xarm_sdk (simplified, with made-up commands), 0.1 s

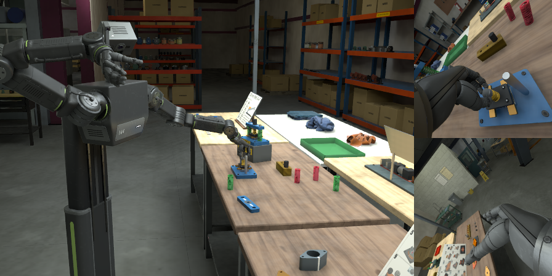R 381 -364 642, 96 14 -23, 6 -95 -30, 81, tips 13 -10 103, 18 89 104, 3 90 105, -11 90 102, -24 88 86. L 360 729 94, -6 4 -100, -64 -77 1, 17, tips 14 -25 105, 20 -56 104, 5 -52 105, -9 -36 47, -18 -35 43. Base. Camera 1026 -1336 714, -38 89 -23, 92 39 0
right.set_servo_cartesian([381.3, -364.5, 642.4, -128.2, -67.7, -45.9])
right.set_gripper_position(850)
right.move_thumb(12.5, -10.4, 103.3)
right.move_index(17.8, 89.0, 104.3)
right.move_middle(3.3, 89.6, 105.3)
right.move_ring(-10.6, 89.9, 102.2)
right.move_little(-23.6, 87.9, 85.7)
left.set_servo_cartesian([360.1, 728.6, 93.5, 179.5, 4.2, -39.6])
left.set_gripper_position(174)
left.move_thumb(13.5, -25.2, 104.6)
left.move_index(20.4, -56.1, 104.4)
left.move_middle(4.7, -52.4, 104.9)
left.move_ring(-8.9, -36.1, 47.2)
left.move_little(-18.2, -34.7, 42.8)
base.move(0.0, 0.0, 0.0)

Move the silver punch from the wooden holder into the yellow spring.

right.set_servo_cartesian([381.4, -364.4, 642.4, -128.2, -67.7, -45.9])
left.set_servo_cartesian([360.5, 728.8, 111.4, 179.7, 1.4, -38.0])
left.set_gripper_position(229)
left.move_thumb(12.5, -22.2, 104.6)
left.move_index(20.4, -59.1, 104.4)
left.move_middle(4.7, -56.4, 104.9)
left.move_ring(-9.0, -36.4, 47.1)
left.move_little(-17.8, -34.7, 42.8)
